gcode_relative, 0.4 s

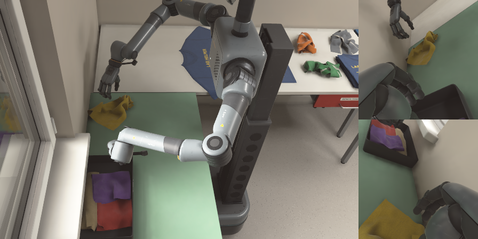R 585 -149 925, 0 1 -100, 54 84 1, 50, tips 17 13 123, 27 80 125, 6 80 124, -16 80 121. L 535 265 926, 5 -9 -99, -27 96 -10, 33, tips 17 -22 124, 26 -71 124, 6 -72 124, -15 -72 121. Base. Camera 455 1204 2133, -11 -69 -72, -99 8 8

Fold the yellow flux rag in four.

T1 G91 G1 X0.0 Y0.0 Z0.0 A0.0 B0.0 C0.0 S50.3
T2 G91 G1 X-6.8 Y3.6 Z8.1 A0.3 B0.4 C2.9 S32.6
